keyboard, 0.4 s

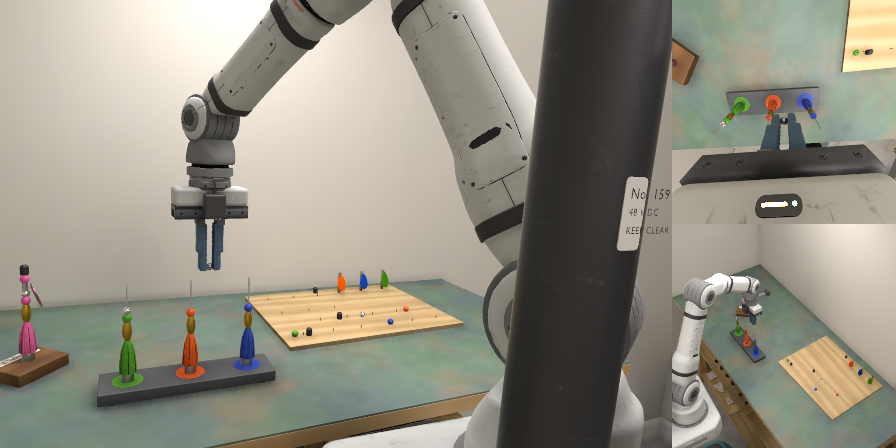R -193 186 736, 0 100 0, 90 -1 43, 10. Base. Camera 376, 1 15 99, 100 -6 0

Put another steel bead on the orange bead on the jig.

> a15 f2 s31 x10
